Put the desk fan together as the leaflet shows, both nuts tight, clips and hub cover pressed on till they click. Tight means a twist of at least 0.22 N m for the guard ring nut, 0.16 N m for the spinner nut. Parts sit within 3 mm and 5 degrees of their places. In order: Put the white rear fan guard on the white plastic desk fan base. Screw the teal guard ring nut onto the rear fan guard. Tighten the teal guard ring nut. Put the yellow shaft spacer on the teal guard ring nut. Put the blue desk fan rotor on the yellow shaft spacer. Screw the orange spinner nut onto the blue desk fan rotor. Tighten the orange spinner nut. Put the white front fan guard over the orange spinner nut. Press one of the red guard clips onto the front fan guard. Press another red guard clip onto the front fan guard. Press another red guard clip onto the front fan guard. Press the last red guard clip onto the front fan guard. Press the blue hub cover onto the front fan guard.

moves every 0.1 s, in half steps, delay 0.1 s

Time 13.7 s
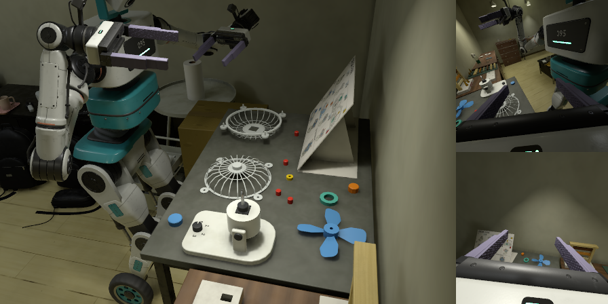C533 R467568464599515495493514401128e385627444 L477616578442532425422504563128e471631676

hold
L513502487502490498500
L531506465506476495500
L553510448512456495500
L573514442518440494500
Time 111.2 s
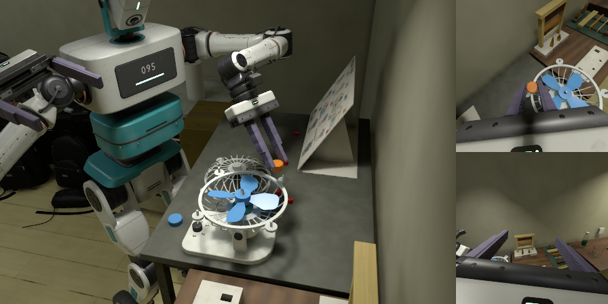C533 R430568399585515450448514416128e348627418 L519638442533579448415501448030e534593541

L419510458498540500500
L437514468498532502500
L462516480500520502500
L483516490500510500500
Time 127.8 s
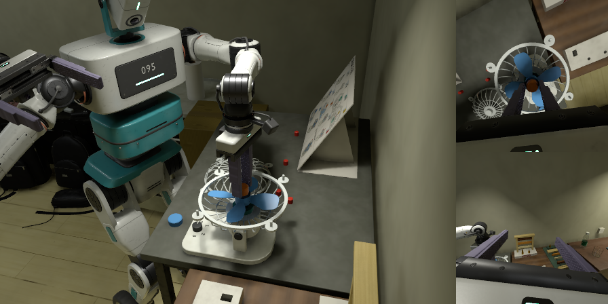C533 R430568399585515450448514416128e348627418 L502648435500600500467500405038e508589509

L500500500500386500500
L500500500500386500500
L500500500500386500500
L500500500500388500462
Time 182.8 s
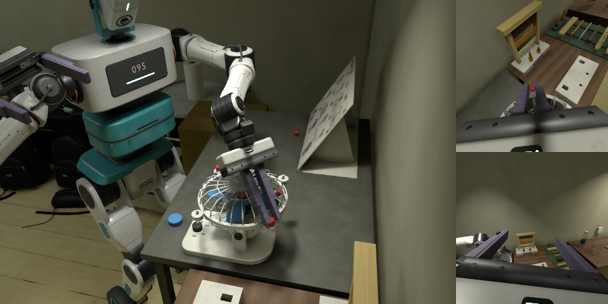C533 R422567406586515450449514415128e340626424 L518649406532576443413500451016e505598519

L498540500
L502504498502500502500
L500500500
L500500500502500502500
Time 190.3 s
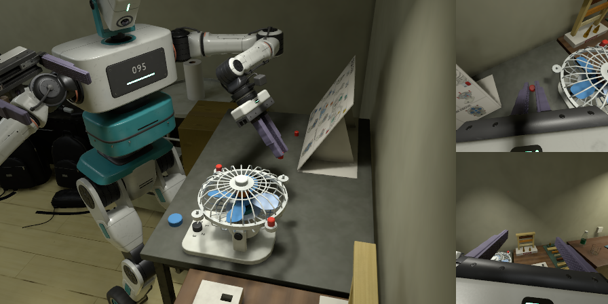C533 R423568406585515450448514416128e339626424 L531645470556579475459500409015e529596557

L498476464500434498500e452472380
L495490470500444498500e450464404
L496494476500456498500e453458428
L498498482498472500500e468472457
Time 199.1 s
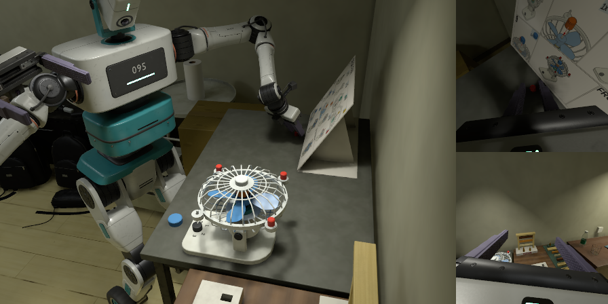C533 R423568406586515450449514415128e339626424 L558690573543581541569500427035e524601612

hold
L500500500500500500465
hold
L500498500500502500500
hold
L500500498
hold
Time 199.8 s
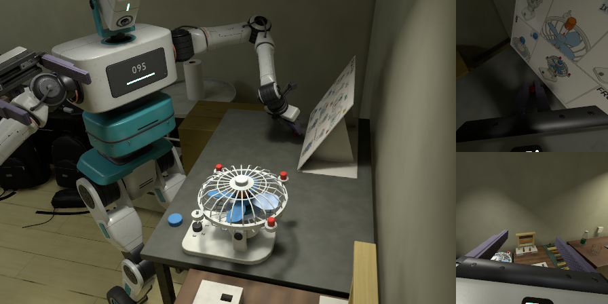C533 R423568406586515450449514415128e339626424 L558689572543581540568500427016e524601612

hold
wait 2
L498474496500502500500
L493448487500508500500
L478432464500520500500
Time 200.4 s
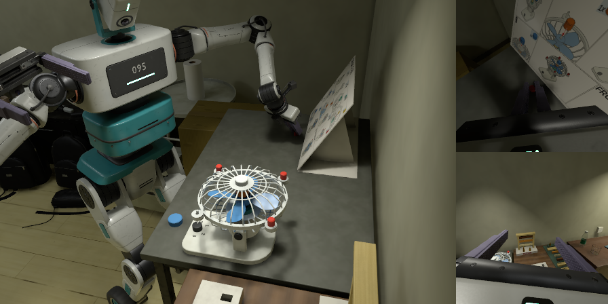C533 R423568406586515450449514415128e340626424 L557684571544581539566500425016e523599613

L466428441500532500500
L458430426500540500500
L454438418502546500500
L451448412502548500500e517474464
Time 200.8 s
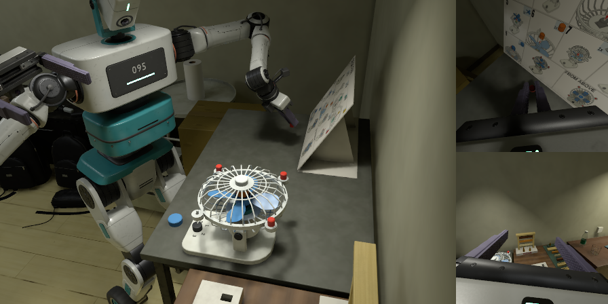C533 R423568406586515450448514415128e339626424 L549670558553581527546500411016e524596611

L449452411500548500500e516468456
L447454409500550500500
L446458407500550500500
L444462405500550500500
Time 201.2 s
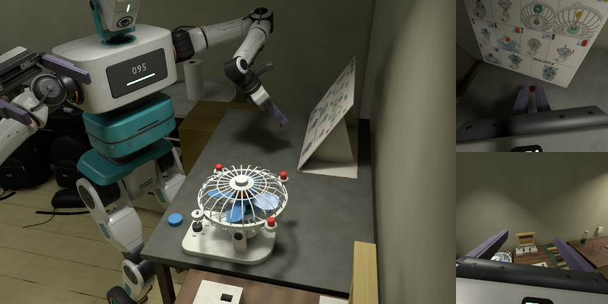C533 R423568406585515450448514415128e339626424 L538660538560580506510500400016e528590600

L444462405500552500500
L442462405498554502500e504468455
L440464403498552502500e503466453
L438468404500552500500e503470449
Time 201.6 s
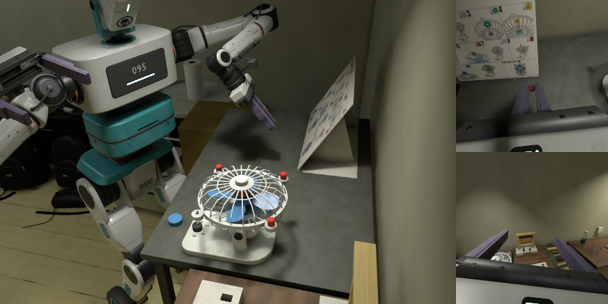C533 R423567406586515450449514415128e340626424 L526651518557580483471500404016e529583588

L438470404500554500500e497476450
L438468404498554500500e496478458
L436470404498554502500e496482460
L436472404500554502500e496486458
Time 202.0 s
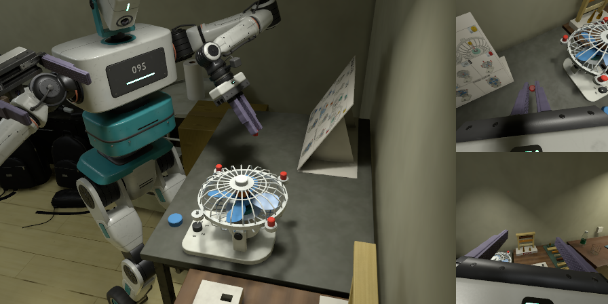C533 R423568406585515450448514415128e340626424 L512644496546580462435501424016e528578577

L434474404500554500500e496490456
L434476406498554500500e494494456
L432478406498554500500e496498456
L432480406498554502500e493502450
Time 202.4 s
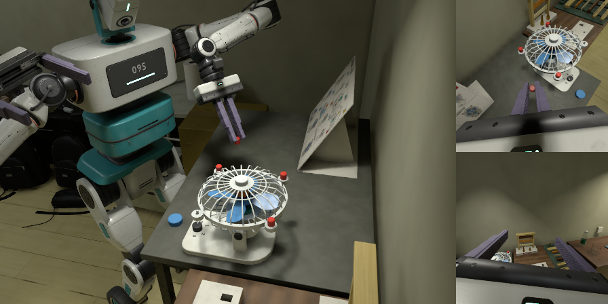C533 R423568406585515450448514415128e339626424 L495638473524581446408501460016e527576566

L432482406498554502500e491504447
L433486408498556500500e488508443
L433488408498556500500
L433492408500556500500
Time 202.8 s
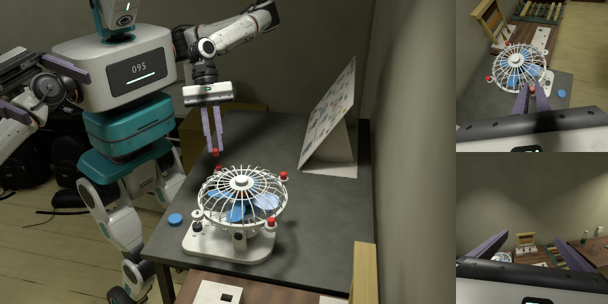C533 R423568406585515450448514415128e340626424 L480635453500581441400501501016e524577553

L431498410500554500500
L433508412498554500500
L438516418498550500500
L451528435498540502500
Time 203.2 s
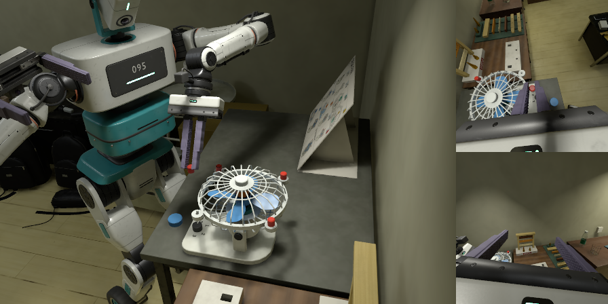C533 R423568406585515450448514415128e340626424 L467635436479581445407501537016e518584535

L465536453500530500500
L483534474500516500500
L495526490500506500500
L500516500
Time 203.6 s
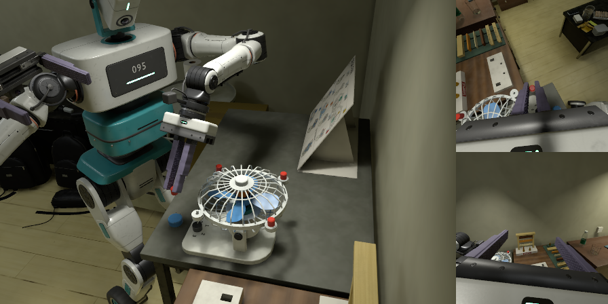C533 R423568406585515450448514415128e340626424 L460642427468581450416500554016e513591528

hold
hold
hold
hold
L523502486
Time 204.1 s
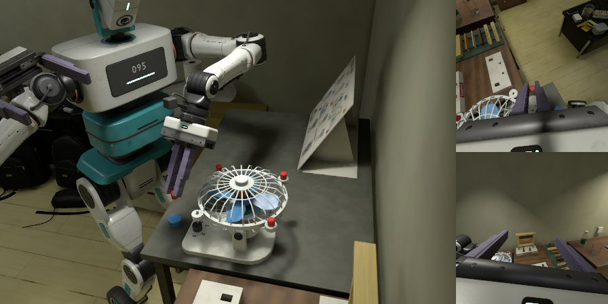C533 R423568406586515450449514415128e340626424 L460643427468581450416500554016e514592528

L545504471
L555506464
L553506467498500500500
L538508476
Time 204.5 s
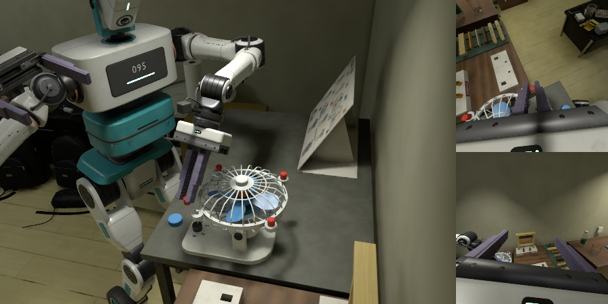C533 R423568406586515450448514415128e340626424 L471644420468581450416500554016e512595526

L523508486
L511506493
L504508498
L500510500
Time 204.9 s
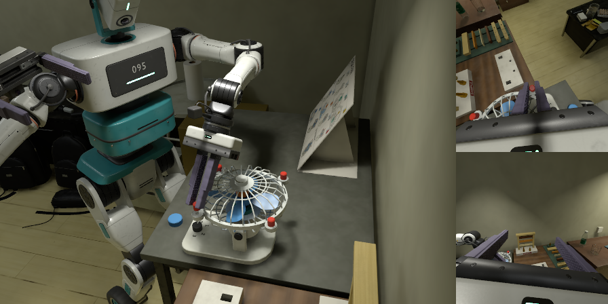C533 R423568406586515450449514415128e340626424 L474646418468580450416501554016e511596525

L498512500
L500510500
L500510500
hold
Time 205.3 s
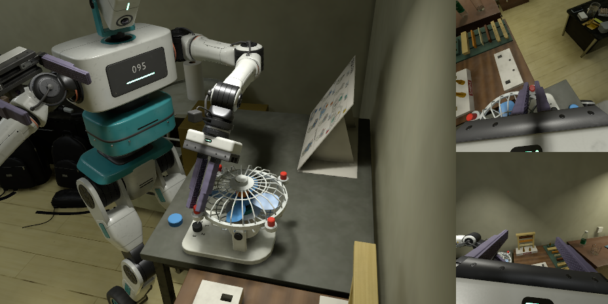C533 R423568406586515450449514415128e340626424 L474648418468580450416501554016e512598525

hold
hold
L500502500
L500506500
L500510500
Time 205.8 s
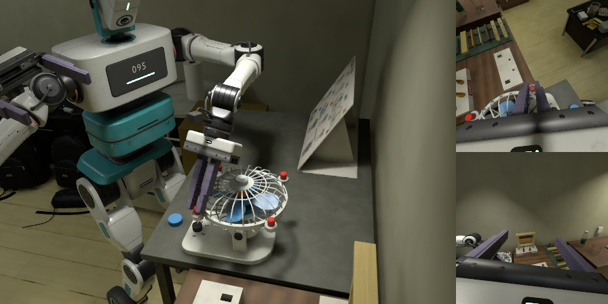C533 R423568406586515450449514415128e340626424 L474649418468580449416501554016e512598525

L500514502
L500518502
L500522502
L500526502504500500500
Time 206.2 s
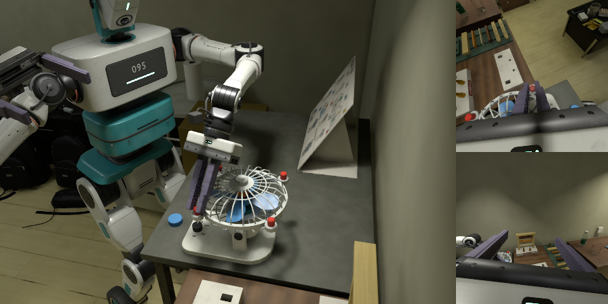C533 R423567406586515450449514415128e340627424 L474649418468580448416501554016e512598526

L500530502
L500534502
L500540502
L500502500504500500500
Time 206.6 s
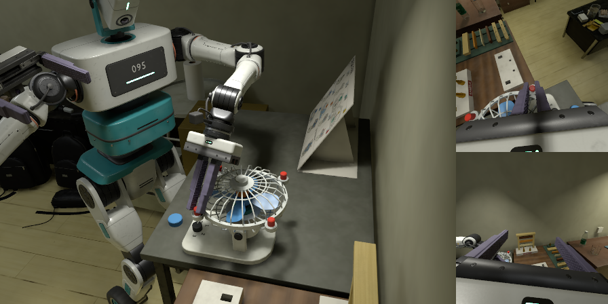C533 R423567406586515450449514415128e340627424 L474649418468579448416501554016e512599526

hold
L500500500
hold
hold
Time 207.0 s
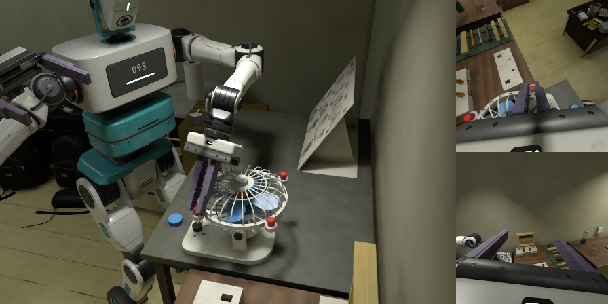C533 R423568406586515450449514415128e340626424 L474649418468580449416500554016e512599526

hold
L500500502502500500520
hold
hold
hold
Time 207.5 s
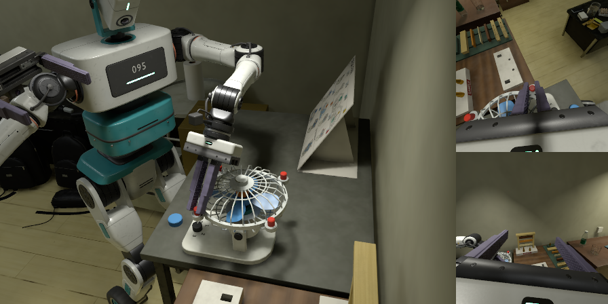C533 R423568406586515450449514415128e340626424 L474649418468580450416500554028e512598525

hold
hold
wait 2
L500476500
L496452504500498500507
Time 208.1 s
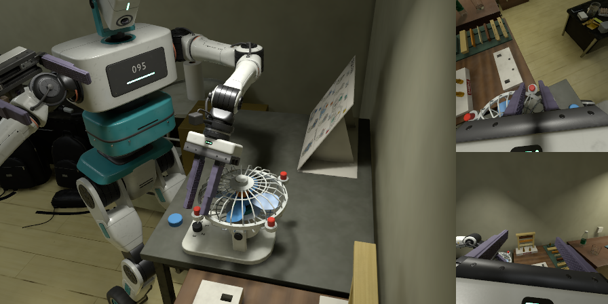C533 R423568406586515450449514415128e340626424 L474648418468580450416500554036e512597525

L483442530500494500500
L470450559500490500515
L462472580498486500500
L459496589498484502512
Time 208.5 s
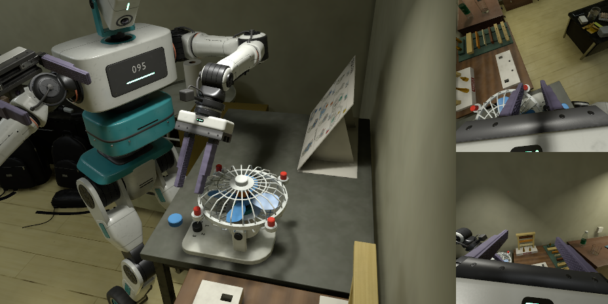C533 R423568406586515451449514415128e340627424 L467637432473580446411501546058e517589534

L457520589500484502500
L458536585500484502500
L460552578500486502500
L465566570500488502500
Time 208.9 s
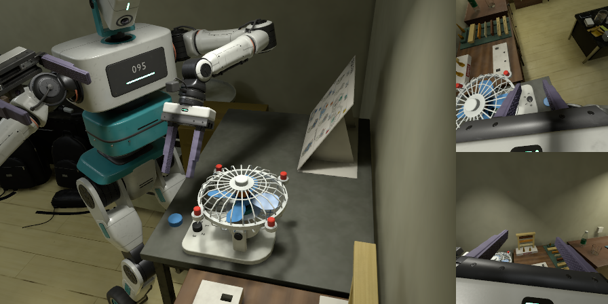C533 R423568406586515451449514415128e340627424 L459644448478579443407501536058e523587544

L472580557500490502500
L477588547500492502500e508546503
L483594534500494500500e501554494
Re500502500 L488592523500496500500e499562494
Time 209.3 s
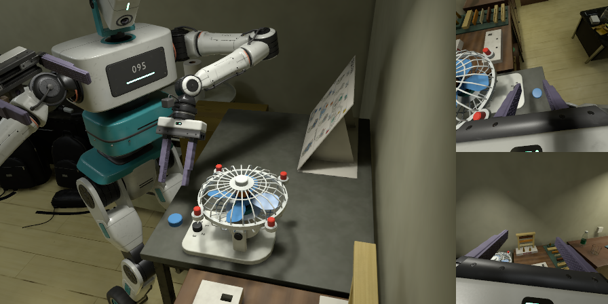C533 R423568406586515450449514415128e340626424 L454663458482578441405500530058e524596544

L493580513e498558496
L499564506e496548498
L500544502e496532498
L500526502e496518498
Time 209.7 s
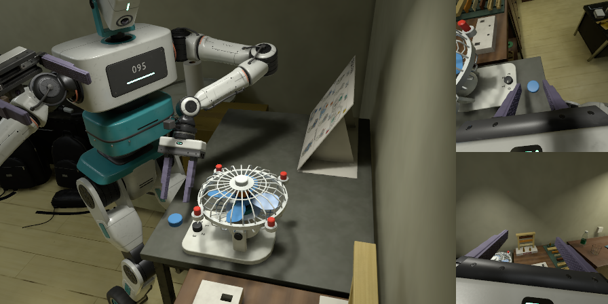C533 R423568406586515450449514415128e340626424 L453678460482578441404500529058e524607544

L500512502
L500504500
hold
hold
L499516490500498500500
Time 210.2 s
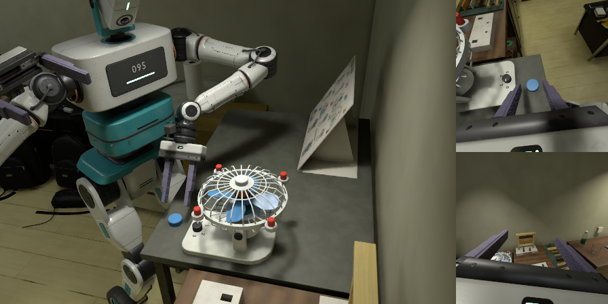C533 R423568406586515450449514415128e340627424 L453679460482579441404500529058e524608544

L496534480
L494542479
L494538479
L494528484
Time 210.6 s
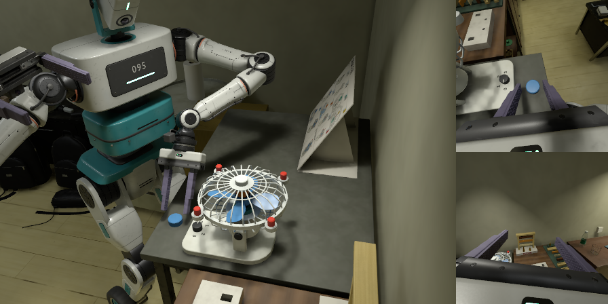C533 R423568406586515450448514415128e340626424 L452686457482579441404500529058e521614541

L497518490
L500510496
hold
L500500500
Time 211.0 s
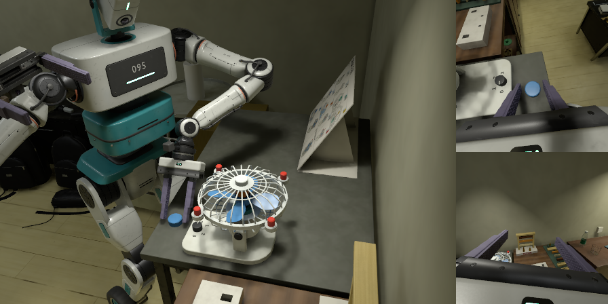C533 R423568406586515450448514415128e340626424 L452689455482579441404500529058e520616540

hold
L500500500500500500460
L498500500500500500460
L498498500500500500460e500494496
L498498500500500500460e499490494
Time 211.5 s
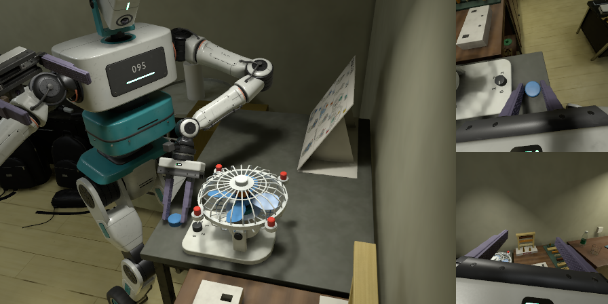C533 R423568406586515450449514415128e340627424 L451689455482579441404500529041e520616540

L500500500500500500490e500496498
L500500500500500500490
L500500500500500500490
hold
hold
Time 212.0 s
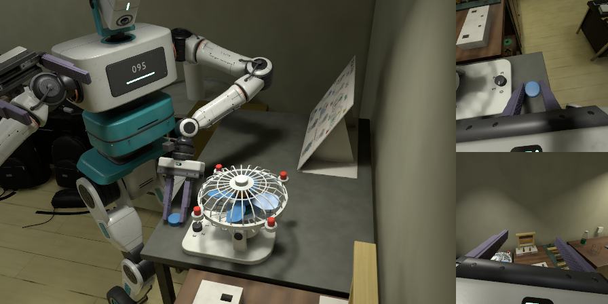C533 R423568406586515450449514415128e340626424 L451689455482579441404500529040e520615539

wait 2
L500474500
L502446498
L504422498
L506406497500498500500e508432501
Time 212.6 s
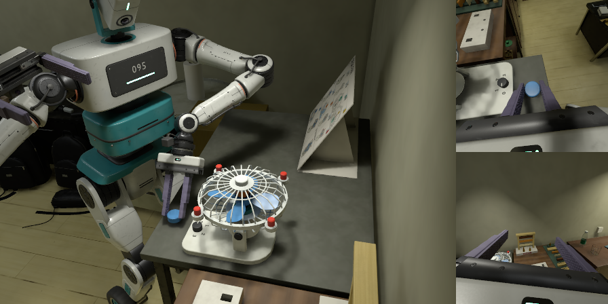C533 R423568406586515450449514415128e340627424 L451682454482579441404500529040e521609539

L512398497500496500500e508424501
L517398492500494500500e503426506
L523400490500492500500e501432510
L531400485500490500500
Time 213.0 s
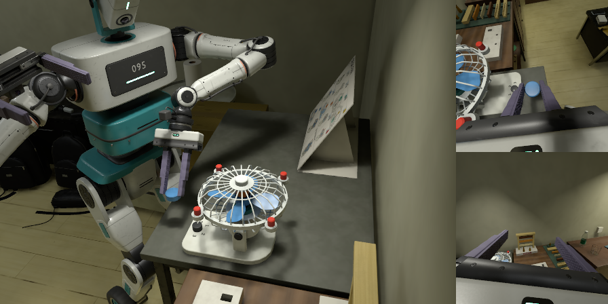C533 R423568406586515450449514415128e340627424 L455657453485578440403500524040e522593541

L542406480500488500500
L552412477500484500500
L565422471500480500500
L577436466500476500500e497466512
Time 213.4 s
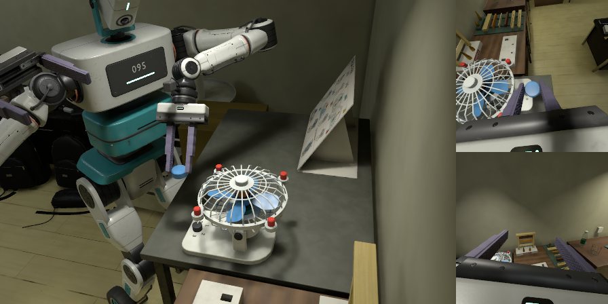C533 R423568406586515450449514415128e340627424 L466637448492579439401500513040e522583545

L588454459500474500500e497476506
L594468456500472500500e496486500
L596486458500470498500
L593500461498470498500
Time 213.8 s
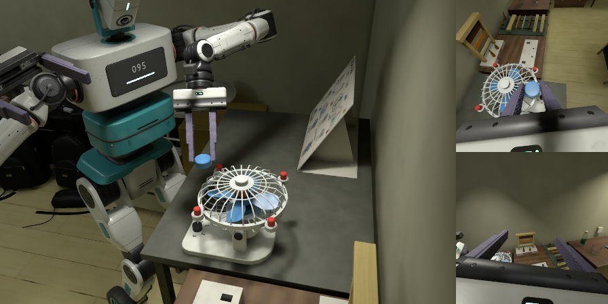C533 R423568406586515450448514415128e340626424 L487630439505579439400500492040e521579545

L579510466498474498500
L562514474500480498500
L542512482500488500500
L525508489500492500500
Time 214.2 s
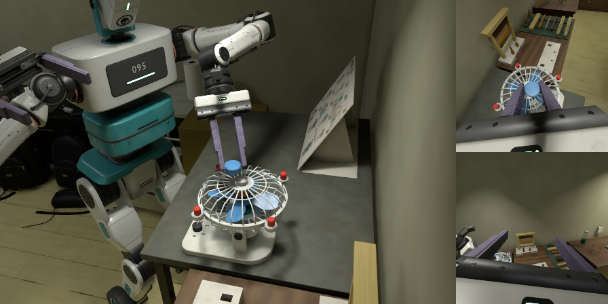C533 R423568406586515450448514415128e340626424 L500632433514579440403500477040e521581542

hold
L502502500
L500500500
hold
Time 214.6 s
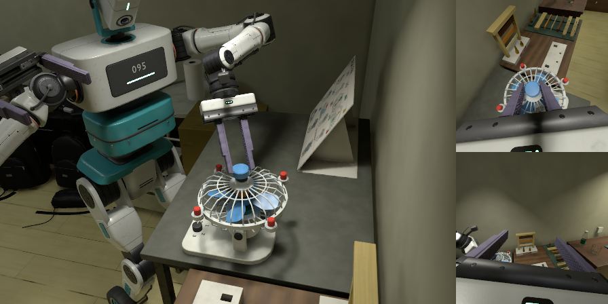C533 R423568406586515450449514415128e340626424 L502633432516579440403500475040e521581542

hold
L500506500
L502512502498500500500
L502512502
L500508502
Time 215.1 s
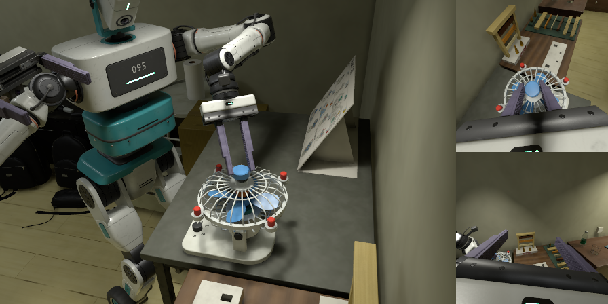C533 R423568406586515450449514415128e340626424 L502635433515578440403500475040e521583542

L500506500
L502508500
L502510500
L500514500
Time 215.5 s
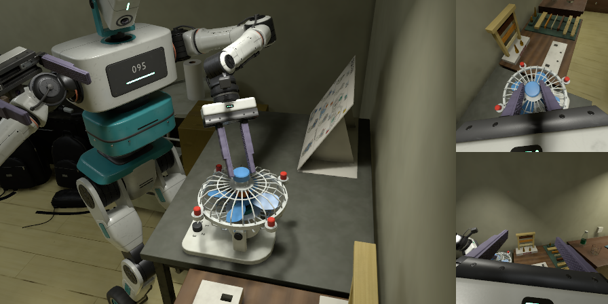C533 R423568406586515450449514415128e340626424 L502636433516578440403500475040e521583542

L498514500
L500512500
hold
L500502500
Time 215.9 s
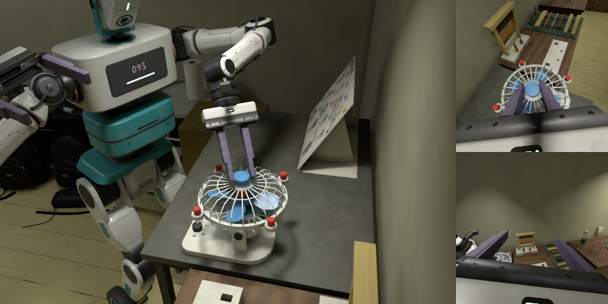C533 R423568406586515450449514415128e340626424 L502639433515578440403500475040e522585542

hold
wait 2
L500504500
L500508500
L500512500
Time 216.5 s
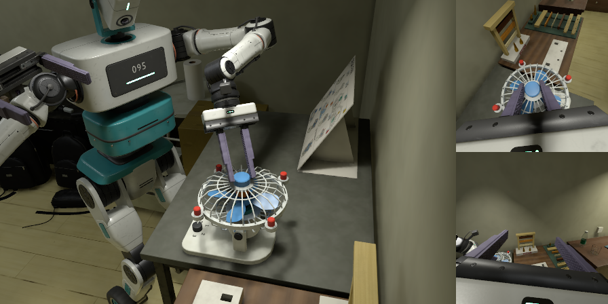C533 R423568406586515450449514415128e340626424 L502639433516578439403500475040e522585542

L500516500
L500520500
L500524500
L500530502504500502500
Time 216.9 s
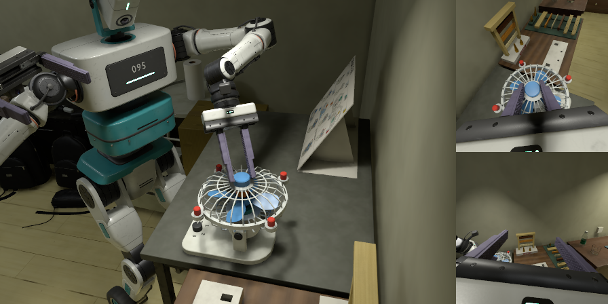C533 R423567406586515450449514415128e340627424 L502639433516577438403500475040e522585543

L500534502
L500536500
L500540502
L502504498502500502500
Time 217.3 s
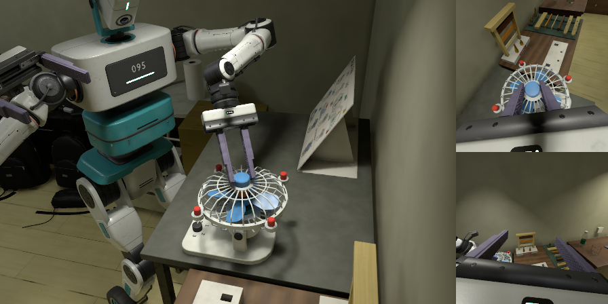C533 R422567406586515450449514415128e340627424 L502639433516576438403500475041e522586543

L502502500504500502500
hold
hold
hold
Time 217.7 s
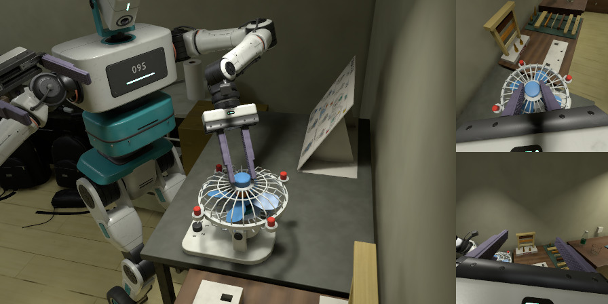C533 R423568406586515450449514415128e340626424 L502639433516578439403500475040e522586543

hold
L498502500502500502518
L498502502504500502500
hold
hold
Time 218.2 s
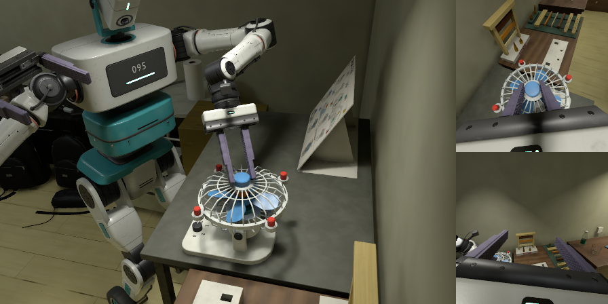C533 R423568406586515450449514415128e340626424 L502640433515579440403500475058e522585542

hold
hold
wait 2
L500474500
L498448504
